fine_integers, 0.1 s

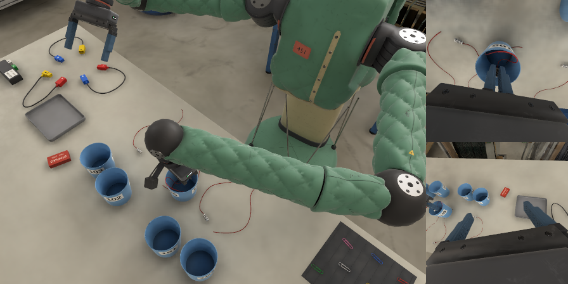R 683 -483 284, 73 13 -67, 22 -97 5, 110. L 763 -96 83, -13 2 -99, -18 -98 0, 8. Camera 1057 221 840, -47 -34 -81, -58 81 0
68327,-48276,28393,-28132,-3440,-12493,11000,76345,-9645,8329,-31108,2856,2125,776

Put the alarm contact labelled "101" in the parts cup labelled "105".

68326,-48271,28400,-28132,-3449,-12513,11000,76187,-9552,5762,-31118,2850,2099,3
